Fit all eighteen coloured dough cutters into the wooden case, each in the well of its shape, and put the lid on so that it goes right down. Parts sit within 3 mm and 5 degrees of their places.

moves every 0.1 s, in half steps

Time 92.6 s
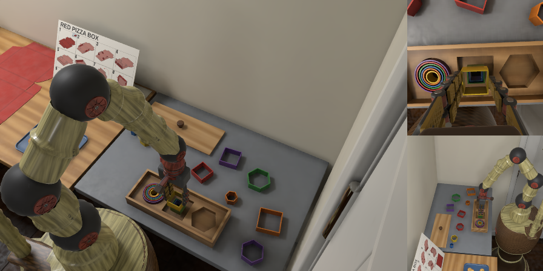C551 R482793417500600501587500451049e444633380

hold
hold
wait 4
R501498497
hold
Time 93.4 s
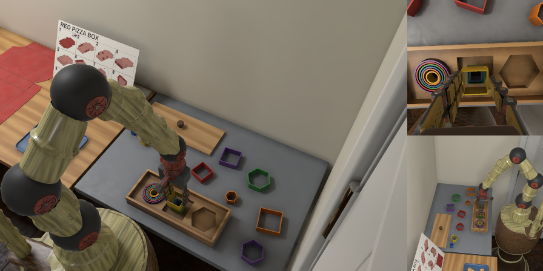C551 R482793417500600501587500451049e445633380

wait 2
R499498498
R501502497
R501506497
R499508498
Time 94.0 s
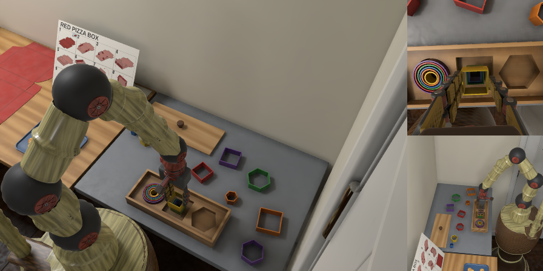C551 R483794417500600501587500451049e446634380

R499508498
R499510498
R499510498
R499508498
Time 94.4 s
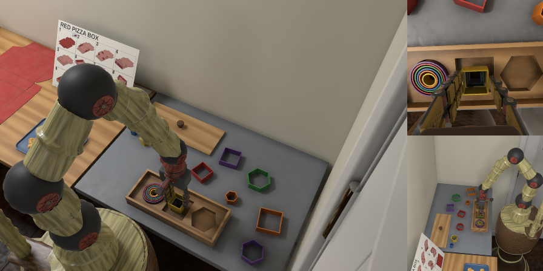C551 R483797417500600501587500451049e447635382

R499508498
R499508498
R499508498
R499508498
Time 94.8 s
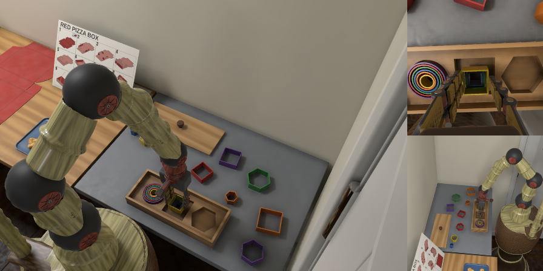C551 R483799417500600501587500451049e449636384

R499508498
R499508498
R499510498
R499508498
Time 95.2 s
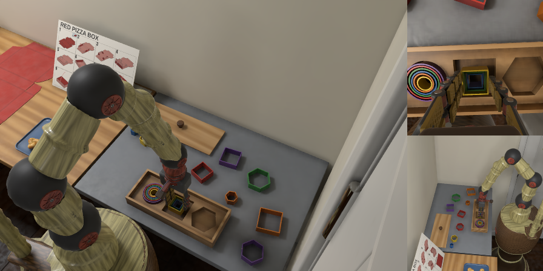C551 R483801417500600501587500451049e450638385

R499506498
R499502498
hold
hold
R499498498500500500510
